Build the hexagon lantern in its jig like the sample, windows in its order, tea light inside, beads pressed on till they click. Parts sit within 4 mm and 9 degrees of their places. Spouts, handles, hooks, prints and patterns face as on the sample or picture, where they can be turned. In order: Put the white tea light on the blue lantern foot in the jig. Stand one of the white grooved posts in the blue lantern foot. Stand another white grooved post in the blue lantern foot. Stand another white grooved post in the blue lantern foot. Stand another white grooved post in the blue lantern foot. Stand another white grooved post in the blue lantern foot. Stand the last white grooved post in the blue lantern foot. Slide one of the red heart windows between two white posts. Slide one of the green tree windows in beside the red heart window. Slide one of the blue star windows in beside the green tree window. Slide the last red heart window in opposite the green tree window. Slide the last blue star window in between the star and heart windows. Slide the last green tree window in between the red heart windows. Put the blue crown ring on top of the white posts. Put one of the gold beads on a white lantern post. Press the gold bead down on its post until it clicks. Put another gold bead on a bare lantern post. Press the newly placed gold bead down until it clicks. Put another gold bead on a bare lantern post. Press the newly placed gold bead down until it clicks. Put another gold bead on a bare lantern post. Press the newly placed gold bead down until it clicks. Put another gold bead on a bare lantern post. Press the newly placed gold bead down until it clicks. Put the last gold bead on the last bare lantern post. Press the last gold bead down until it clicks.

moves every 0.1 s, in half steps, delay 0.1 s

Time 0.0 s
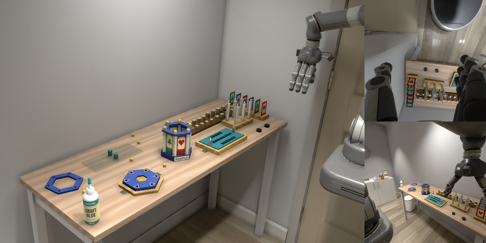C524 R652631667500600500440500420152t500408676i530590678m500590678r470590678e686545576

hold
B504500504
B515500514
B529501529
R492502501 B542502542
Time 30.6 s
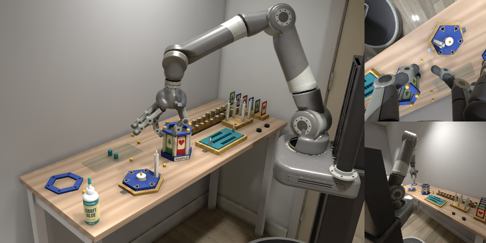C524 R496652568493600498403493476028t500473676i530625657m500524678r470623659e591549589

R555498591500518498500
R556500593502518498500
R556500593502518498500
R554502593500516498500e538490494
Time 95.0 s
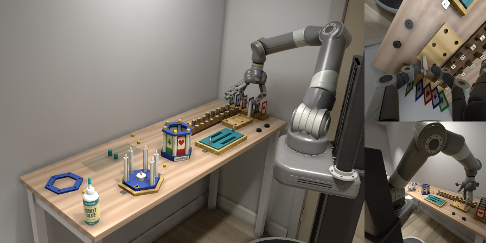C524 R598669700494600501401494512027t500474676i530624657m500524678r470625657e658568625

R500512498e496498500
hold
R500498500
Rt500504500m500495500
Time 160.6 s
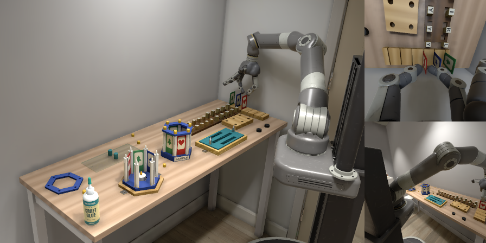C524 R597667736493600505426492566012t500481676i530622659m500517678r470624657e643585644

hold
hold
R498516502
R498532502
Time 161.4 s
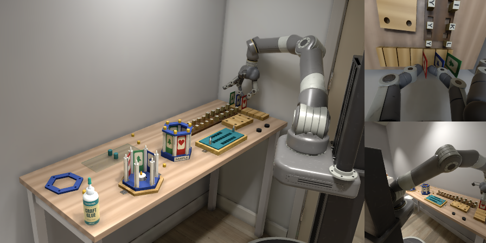C524 R597674737494600505426492566012t500481676i530622659m500517678r470624657e643587645

hold
Rt500503500i500503497m500496500
Rt500504500m500495500
Rt500504500m500495500
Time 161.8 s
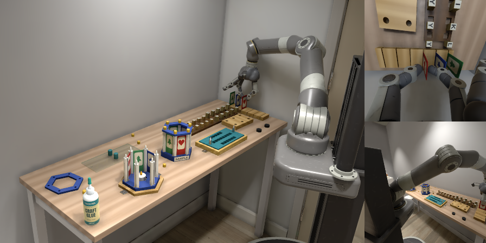C524 R597675736494600505426492566011t500481676i530622659m500516678r470624657e643588645

Rt500504500i500503497m500495500
Rt500504500m500495500
Rt500504500m500495500
Rt500501500m500499500
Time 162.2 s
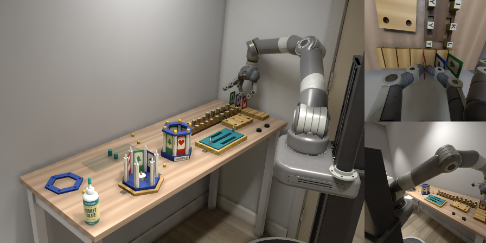C524 R597675736494600505426492566001t500486676i530621660m500510678r470624657e643587645

Rt500502499i500503497m500496498
Rt500504498i500499501m500492496r500495504
Ri500496503r500492507
R500500500t500505498i500494504r500492506
R500496500t500505498i500494504m500491496r500492506
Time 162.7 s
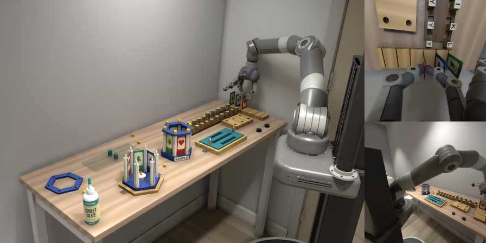C524 R597675736494600505426492566000t500487675i530617663m500508678r470619662e643588645

R500470500t500507497i500492505m500489495r500492506
R500444498i500492505m500488495r500492505
R490430483502496500500i500492505r500492505e500468480
R480430464500490500500i500492505r500493504
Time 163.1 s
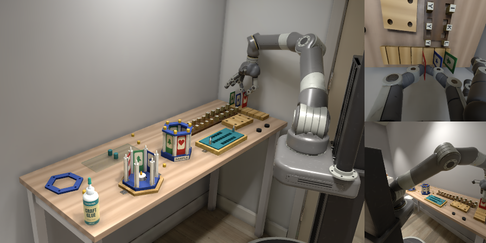C524 R597667736494600506425491566000t500488675i530608669m500508678r470609669e642585644

R468436441500478498500i500492505r500492504
R458444424500468498500i500492504r500493504
R453454414500464498500r500493503
R449462411498464498500i500496502r500494503e508456457
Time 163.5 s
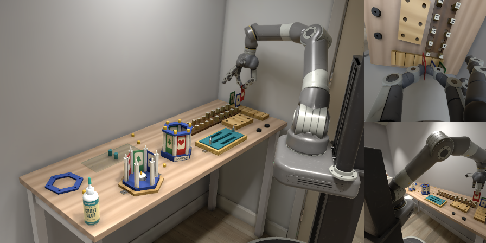C524 R589653722493600506414492551000t500488675i530598675m500508678r470600674e643574635

R447468409498464498500e506462459
R449472409498462498500i500498501e502462458
R448474407498462498500e498464458
R446476407498464500500e498466460
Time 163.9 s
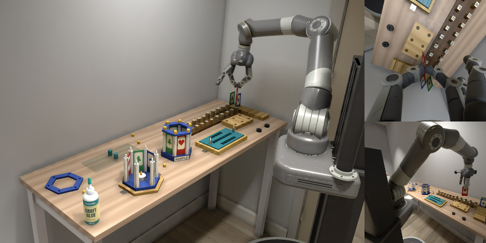C524 R576646699494600504403493521000t500488675i530595676m500508678r470595676e644562623

R446478407498464500500e496470464
R446480405498464498500e495474466
R444482405498464498500e493478469
R446484407498464500500e493480471
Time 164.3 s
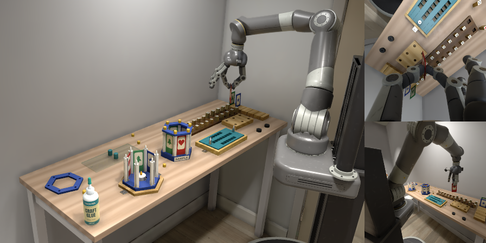C524 R566642681494600502400494497000t500488675i530595676m500508678r470595676e643557617

R446484407498464500500e491482475
R446486407498466500500e490484477
R444488407498466500500e488486481
R444488407498464500500e487490487
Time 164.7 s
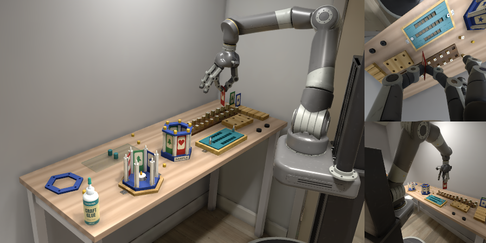C524 R554638660494600500405495471000t500488675i530595676m500508678r470595676e641552610

R444488407498464500500e485492491
R446490407498466500500e483494494
R444492405498466502500e480496498
R444492405498464502500e476498500
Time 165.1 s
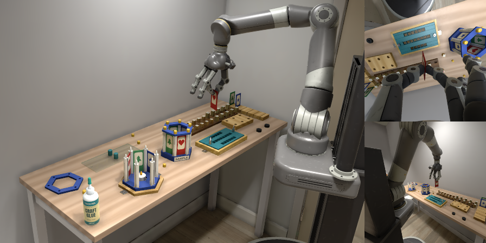C524 R542636640495600498416495446000t500488675i530595676m500508678r470595676e637550607

R444492407498464500500e470500503
R444494407500466500500e466500505
R444496407500466502500
R444496407498466502500
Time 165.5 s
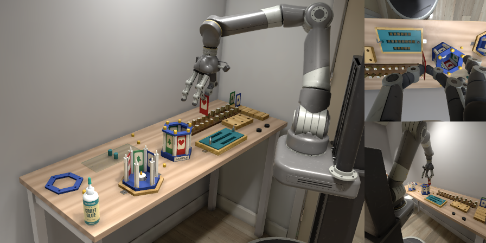C524 R529635619495600497434495425000t500488675i530595676m500508678r470595676e631549607

R444496407498466502500
R442496407498464502500
R442498407498464502500
R442500407498466502500
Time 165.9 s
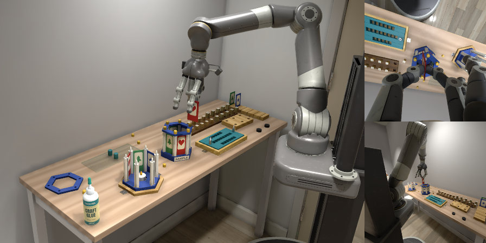C524 R515634595495600495459493409000t500488675i530595676m500508678r470595676e616550608

R442500407498466502500
R444500407498466504500
R443502409498466504500e428522503
R443502409498466504500e422526500
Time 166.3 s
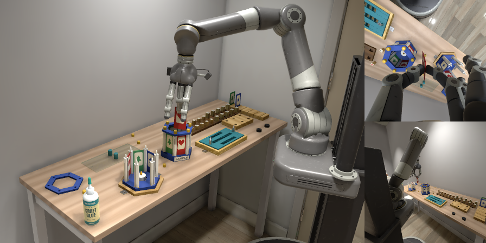C524 R504634577496600493481493402000t500488675i530595676m500508678r470595676e604552608

R441504409498464504500
R442506407498464504500
R442508407498466504500
R441510409498466504500
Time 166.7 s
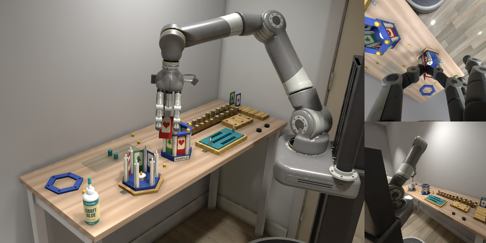C524 R492635557496600491508492401000t500488675i530595676m500508678r470595676e586558606

R441512413498466504500e419538470
R446516419498470504500e426540467
R458518440498484504500e447530471
R474514460
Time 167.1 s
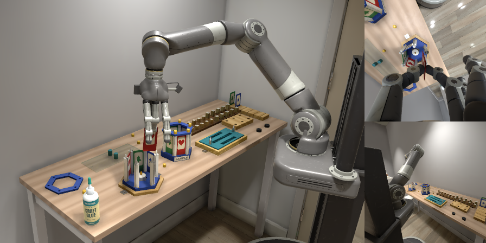C524 R478639537497599490532491406000t500488675i530595676m500508678r470595676e565568596

R488506483
hold
hold
hold
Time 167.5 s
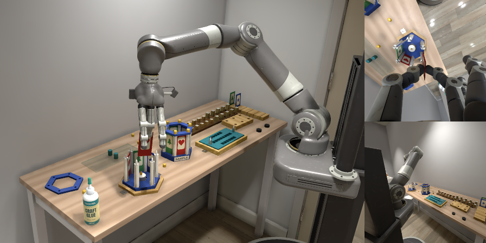C524 R477640535496599490532491406000t500488675i530595676m500508678r470595676e563569595

R500502500498498500500
R500504500496498498500
R500508500
R500510500
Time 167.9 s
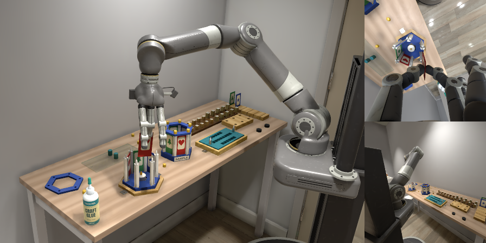C524 R477641535497599488532489406000t500488675i530595676m500508678r470595676e563569595

R500512500
R500516500
R500516500
R500512500
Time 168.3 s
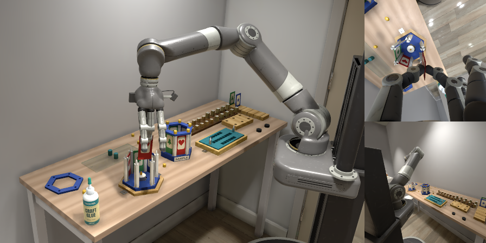C524 R477644534497599488532489406000t500488675i530595676m500508678r470595676e562570596

R500506500
hold
R500500500
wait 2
R500502500
R500504500t500507497m500490496
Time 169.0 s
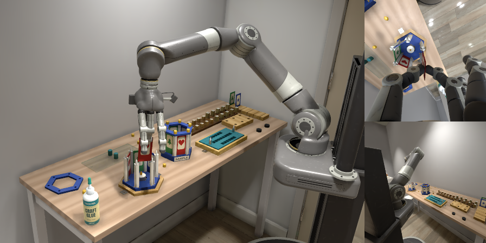C524 R477645534497599488532489406000t500488675i530595676m500508678r470595676e562571596

R500506500500498498500
R500506500
R498504500500500498500
R498502500502500496500
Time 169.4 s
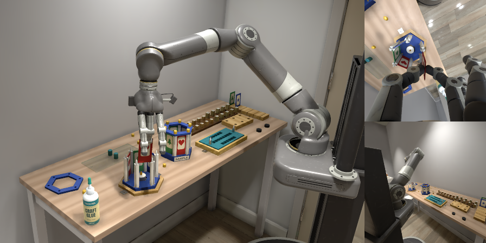C524 R477646534498599487533489406000t500488675i530595676m500508678r470595676e561571596

R498502498502500496500
R496504498501500494500
R494506499503500494500
R494510497503500494500
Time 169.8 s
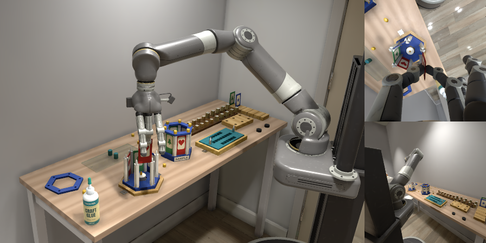C524 R476647534502599489533489406000t500488675i530595676m500508678r470595676e559573594

R496506498
hold
hold
R500500500
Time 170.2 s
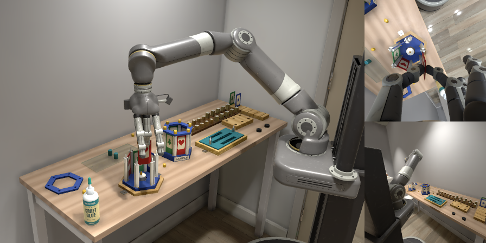C524 R475648534504599490532489406000t500488675i530595676m500508678r470595676e557574592

R500504500
R500522500
R500542500
R500558500e487524515
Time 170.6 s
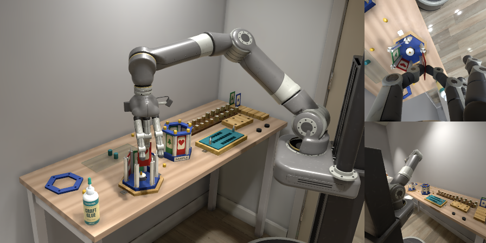C524 R475651534504599490532489406000t500488675i530595676m500508678r470595676e556575593

R500566502e484528518
R500564502e485526516
R500556500
R500542498
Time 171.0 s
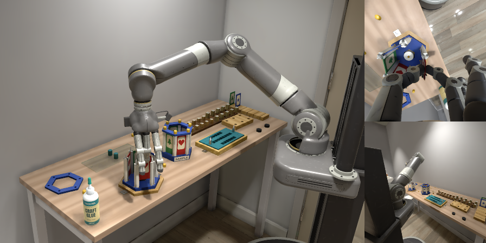C524 R475665534504599490532489406000t500488675i530595676m500508678r470595676e553580596

R500526500
R502512500
hold
R500500500
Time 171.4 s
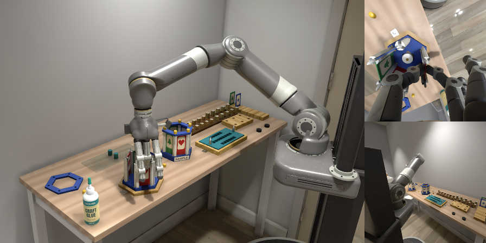C524 R475670534504599490532489406000t500488675i530595676m500508678r470595676e552582597

hold
Rt500505498m500492497
Rt500502499m500497499
Rt500499500m500501500
Rt500498500m500502500
Rt500497500m500503500
Rt500495500m500504500
Rt500494500i500514492m500507500r500514492
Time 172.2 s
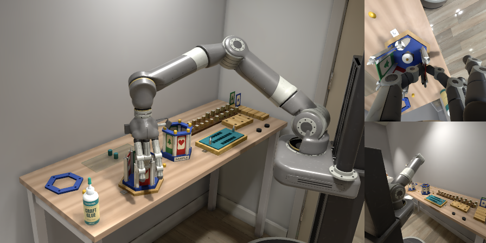C524 R475670534504599490532489406002t500485675i530595676m500511678r470595676e552582597

Rt500497501i500519489r500517491
Ri500520488r500517490
Ri500517488r500516489
Ri500511491r500512490
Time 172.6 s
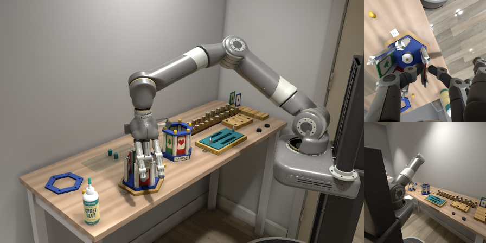C524 R475670534504599490532489406012t500481676i530615665m500517678r470612667e552582597

Ri500507494r500509492
Ri500504497r500504496
Rt500499500r500503497
Rr500503497
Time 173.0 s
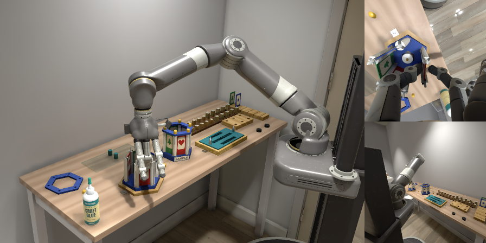C524 R475670534504599490532489406013t500481676i530625657m500517678r470619662e552582597

R500494500
R500472500r500503497
R502448502500502500500r500503497
R508436515500506500500r500504496
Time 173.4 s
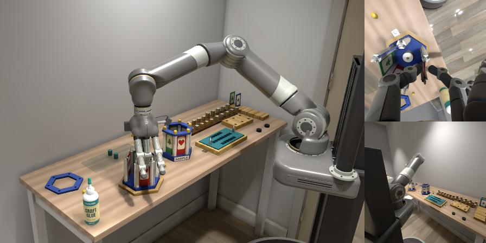C524 R475666534504599490532489406013t500480676i530624657m500517678r470616664e553581596

R515436533502510498500
R526444558502522498500r500506495e545464528
R536456579502532498500e561462542
R543468592504536498500e568460541
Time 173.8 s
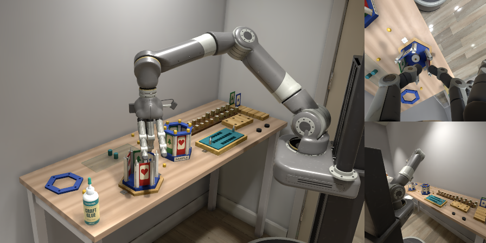C524 R479653543503599490520490403013t500480676i530624657m500517678r470616664e560574599

R545476592504536498500r500505496e570462537
R547482592504536498500r500505496e572466533
R548486596504534498500r500505496
R550490594502534498500r500504496
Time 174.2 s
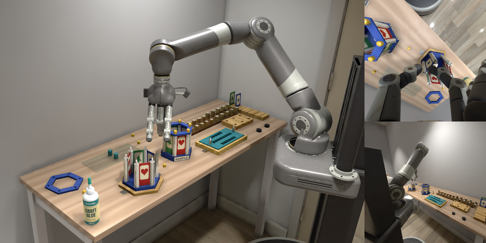C524 R491648567501600492489492401013t500480676i530624657m500517678r470622660e580563609

R549494592502534496500r500503497
R547494592504534498500e564478516
R548496594504532498500
R550498594502532498500
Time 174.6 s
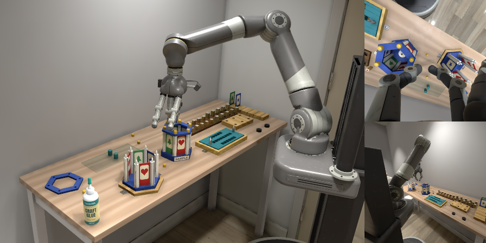C524 R500647585500600493467494406013t500480676i530624657m500517678r470624657e592559612

R549498592502534498500
R551500591504534498500
R552502593504532500500e554488501
R551502591502532500500
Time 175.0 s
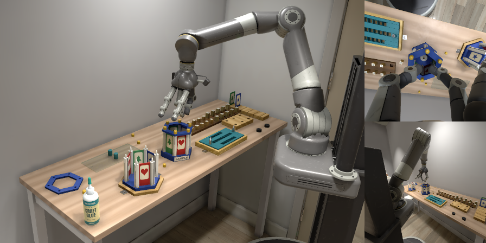C524 R511646605499600495444495417013t500480676i530624657m500517678r470625657e606554612

R550502594502532498500
R549504592502532498500
R551506591502532500500
R553506591502532500500e534498503
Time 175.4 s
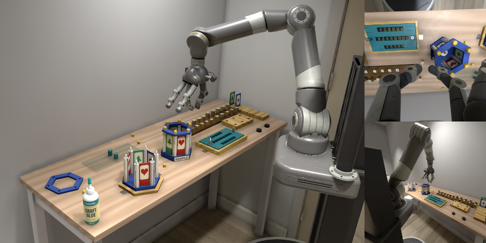C524 R524647628498600496423496436013t500480676i530624657m500517678r470625657e619552612

R551506591504532500500e531502507
R550506594504532500500
R551506591502532500500
R551508591502532500500
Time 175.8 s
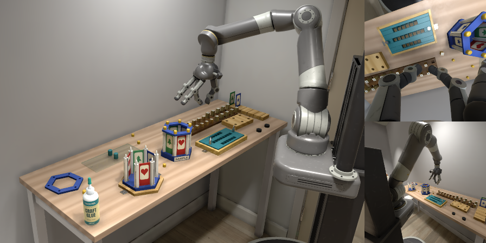C524 R534649646497600498411497454013t500480676i530624657m500517678r470625657e624553613

R551510591502532500500
R551510591502530500500e520514520
R553510591502532500500e521516524
R551510591502532502500e516516522
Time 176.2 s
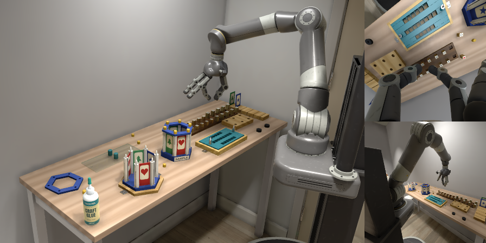C524 R545651667497600499403497477013t500480676i530624657m500517678r470625657e628555616

R551510591502532502500e514518523
R553512589502532502500e513520525
R553514589502532500500e511522527
R551514589502532500500e509526531
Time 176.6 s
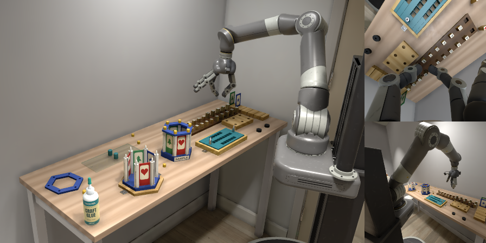C524 R557653687496600501400496502013t500480676i530624657m500517678r470625657e632559622

R549514592502532502500
R551514591502532502500
R551516589502532502500
R551516589502532502500
